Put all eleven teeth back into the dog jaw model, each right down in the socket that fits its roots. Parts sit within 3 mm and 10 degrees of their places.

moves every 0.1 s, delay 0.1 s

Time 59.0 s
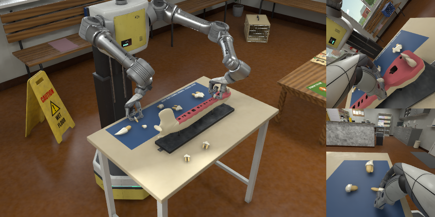C535 R450765601521586454408501460002t517537622i519563624m507547574r489544566e463672569 L559734610479596484571504430001t518462621i519437623m507452567r489453560e567666679

R517476504509517486500 L499499501
R530474506512525481500t500504498i501496498r500501499 Lt500501500i500499500
R540474507514527479500r500501499 Lt500501500i500499500
R547474509515527478500t500505498i501495497m500501499r500501498 L499498501t499504500i499496500
R551475511515527478500t500506498i501494497m500501498r500501498 L499497501t499507500i499493500m500501505r500502504
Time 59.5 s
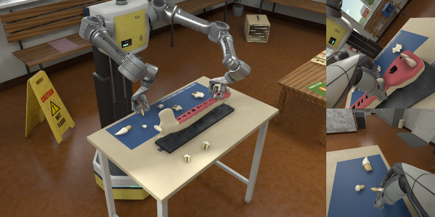C535 R463753604529587461405530495002t517537622i519563623m507547571r489545563e455659557 L559734610479596484571504430004t517464621i519435623m507452567r489453560e568666679

R554476512514527478500t500506498m500501498 L499495501t499505501i499495501m500502508r500501505
R557477512514528477500t500507498i501493497m500500498r500501499 L499490501m500502508r500501506
R558478512514527477500t500507498 L500484502501496500500m499500507r500501506
R559479513515527477500t500507498 L502480504502485501500r500501505
R560480514515527477500 L504479505503476502500m500499503r500501504e509489519
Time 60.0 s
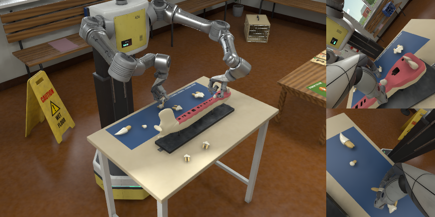C535 R493740610544582464435557550002t518537622i519562623m507548568r489547561e445656551 L560730610479596484573505432012t516470622i518429624m507454577r489455567e568664680

R562481515514527477500 L505481507503472502500r500501502
R562481515514527477500 L506483507503471502500
R561482514514527476500 L506485507503471502500
R561484515514527476500e505550521 L506485507503471502500
R560485515514527476500 L505486508503471503500
